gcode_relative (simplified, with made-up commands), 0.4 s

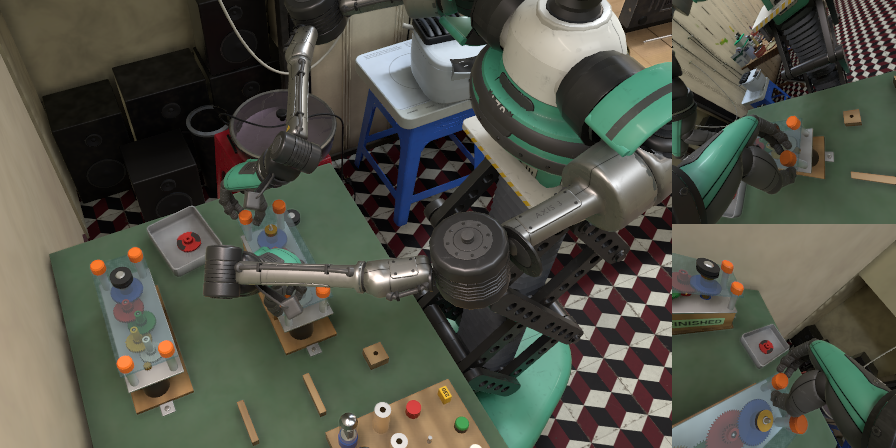R 491 -166 143, 1 0 -100, 60 -80 0, 28, tips 15 26 125, 23 69 125, 6 68 126, -10 40 62, -22 40 56. L 492 37 143, 0 0 -100, 85 53 0, 26, tips 14 -26 124, 24 -67 126, 6 -67 125, -10 -43 57, -22 -41 52. Base. Camera 664 627 1085, -26 -58 -77, -91 41 0

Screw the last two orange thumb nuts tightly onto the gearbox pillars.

T1 G91 G1 X-2.3 Y0.6 Z0.8 A0.0 B0.3 C43.2 S27.9
T1 M100 (ring) 0.1 -0.2 2.5
T1 M100 (little) 0.4 -0.2 1.6
T2 G91 G1 X-0.8 Y1.3 Z0.2 A0.4 B-0.1 C43.0 S27.1
T2 M100 (thumb) 0.9 0.9 -0.2
T2 M100 (ring) 0.1 2.3 6.1
T2 M100 (little) -0.2 -0.1 1.9
